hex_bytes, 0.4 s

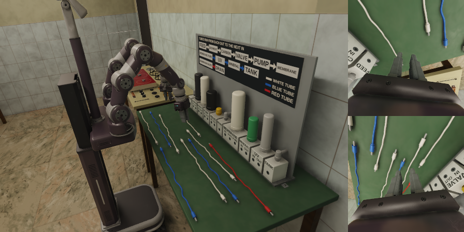R 16 621 1155, 13 98 -11, 60 1 80, 22. L -96 629 1520, 4 99 17, -96 -1 28, 22. Base. Camera 759, -4 46 89, 100 9 0

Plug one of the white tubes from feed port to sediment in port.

7509949C68AA75EB6EC3E5B87A19F274A7624E1C54800800800
